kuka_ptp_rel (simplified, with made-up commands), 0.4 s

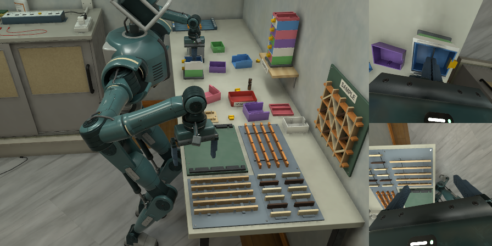R joints 108 90 -86 104 -85 111 -101, 343 -488 246, 0 0 -100, -90 -43 -1, 110. L joints 78 122 -88 128 90 -80 -73, 199 490 108, 0 0 -100, -98 -19 0, 2. Torso joints 363. Base. Camera 456 -1285 960, -14 80 -59, 99 17 -1

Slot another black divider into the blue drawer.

L: PTP_REL {A1 -0.75, A2 -0.55, A3 -2.10, A4 -0.21, A5 -1.47, A6 2.38, A7 0.39}
L: GRIP(0.0)
